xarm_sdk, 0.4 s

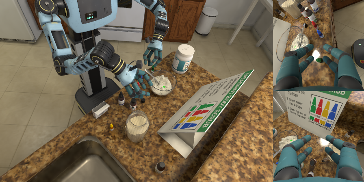R 656 -119 1135, 62 45 -64, 59 -81 0, 36, tips 19 -26 131, 19 26 131, -19 26 131, -19 -26 131. L 459 122 988, 39 -62 -68, -90 -10 -42, 24, tips 18 20 131, 19 -20 131, -19 -20 131, -19 20 131. Base. Camera 926 -445 1681, -42 43 -80, 64 76 7
right.set_servo_cartesian([655.8, -118.9, 1135.1, 179.8, -49.9, 36.2])
right.set_gripper_position(274)
right.move_thumb(18.6, -26.2, 131.0)
right.move_index(18.6, 26.1, 130.8)
right.move_middle(-18.6, 25.5, 130.5)
right.move_ring(-18.6, -25.7, 130.7)
left.set_servo_cartesian([458.9, 122.0, 988.3, -148.3, -36.5, -104.1])
left.set_gripper_position(182)
left.move_thumb(18.5, 20.0, 131.1)
left.move_index(18.6, -20.2, 131.1)
left.move_middle(-18.6, -20.4, 130.8)
left.move_ring(-18.6, 20.3, 131.3)
base.move(0.0, 0.0, 0.0)

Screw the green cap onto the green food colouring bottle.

right.set_servo_cartesian([656.4, -119.5, 1134.6, 179.9, -49.9, 36.2])
right.set_gripper_position(276)
right.move_thumb(18.6, -26.4, 130.9)
right.move_index(18.6, 26.5, 130.7)
right.move_middle(-18.6, 25.4, 130.5)
right.move_ring(-18.6, -25.5, 130.7)
left.set_servo_cartesian([465.1, 121.4, 992.4, -177.3, -3.4, -101.8])
left.set_gripper_position(178)
left.move_thumb(18.5, 19.6, 131.3)
left.move_index(18.6, -19.7, 131.4)
left.move_ring(-18.6, 20.2, 131.2)
base.move(0.0, 0.1, 0.0)
